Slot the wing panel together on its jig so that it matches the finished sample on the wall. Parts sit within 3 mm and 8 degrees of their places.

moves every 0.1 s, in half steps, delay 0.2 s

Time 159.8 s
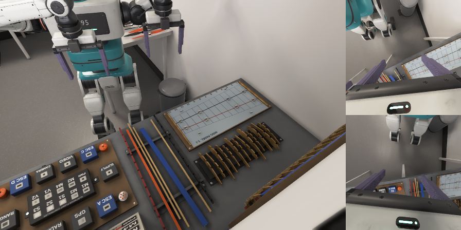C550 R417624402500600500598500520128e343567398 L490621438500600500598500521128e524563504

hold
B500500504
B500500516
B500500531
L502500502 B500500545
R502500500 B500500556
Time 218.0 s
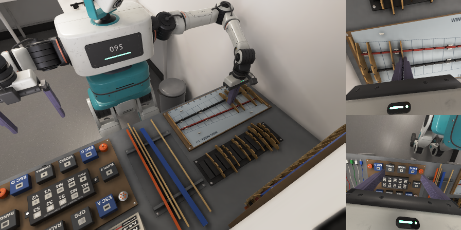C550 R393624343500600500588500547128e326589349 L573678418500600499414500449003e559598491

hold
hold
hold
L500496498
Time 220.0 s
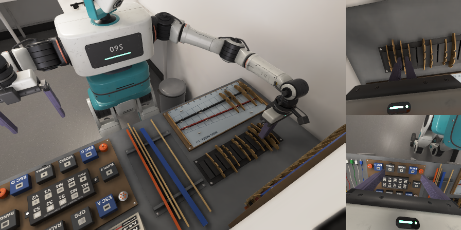C550 R393624343500600500588500547128e326589349 L598673365500600500414500449013e562611431

hold
L500510498
L502520498
L502524498
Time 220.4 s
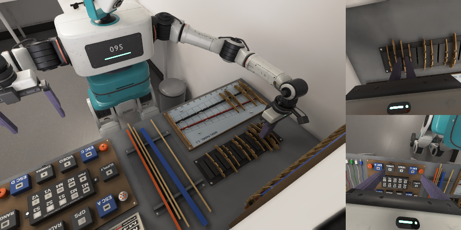C550 R393624343500600500588500547128e326589349 L599674365500600499414500449013e562612431

L500524500
L498520500
L500512500
hold
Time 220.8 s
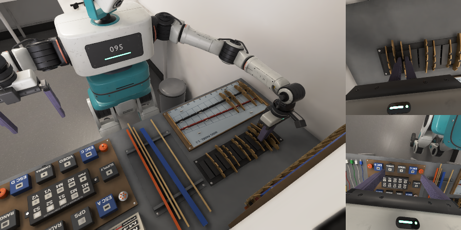C550 R393624343500600500588500547128e326589349 L599679365500600500414500449013e561614431

L500502500
L500500500500500500487
hold
hold
hold
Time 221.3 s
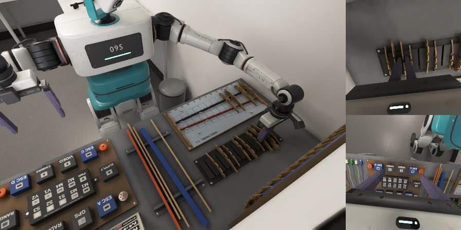C550 R393624343500600500588500547128e326589349 L599680365500600500414500449013e561614431

hold
hold
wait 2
L500480500
L497458504
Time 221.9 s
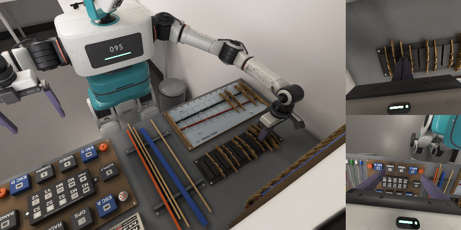C550 R393624343500600500588500547128e326589349 L599680365500600500414500449003e561614431

L487446520
L472450541
L454470568
L439490591
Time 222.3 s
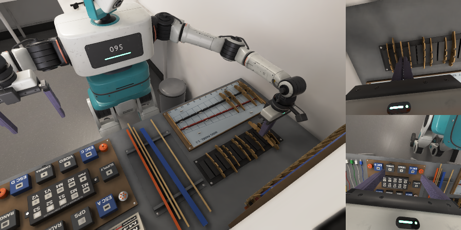C550 R393624343500600500588500547128e326589349 L596669369501600499414501449003e564611438

L429500605
L424502613
L421502616
L422502614
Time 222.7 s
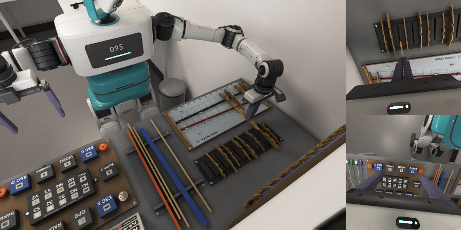C550 R393624343500600500588500547128e326589349 L581668391502600499414501449003e566610465

L432510598
L448522574
L470530542
L487532518
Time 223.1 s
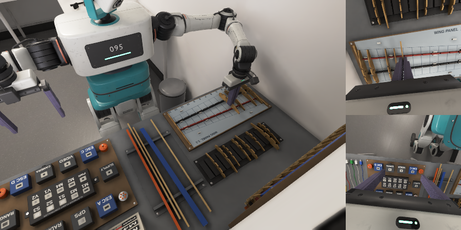C550 R393624343500600500588500547128e326589349 L568669410502600499414501449003e563603484

L497522506
hold
L500500500
hold
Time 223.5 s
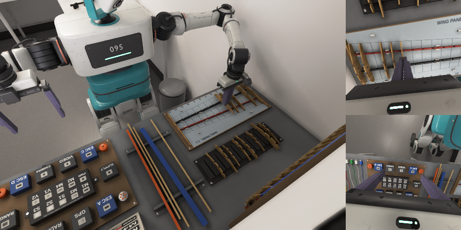C550 R393624343500600500588500547128e326589349 L565675414500600500414500449003e561600489

hold
L500502500
L498506500
L498510500
L500512500
L500512500
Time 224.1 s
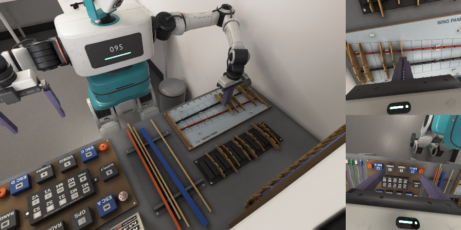C550 R393624343500600500588500547128e326589349 L565676414500600500414500449003e561600489

L500512500
L500508500
hold
R500500500
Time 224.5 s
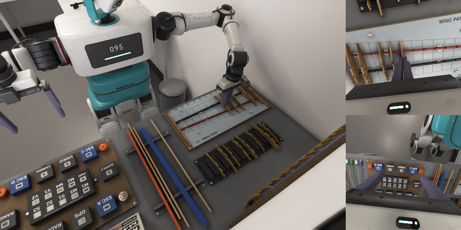C550 R393624343500600500588500547128e326589349 L565678414500600500414500449003e561601488

hold
L500500500
hold
hold
hold
L500500500500500500510
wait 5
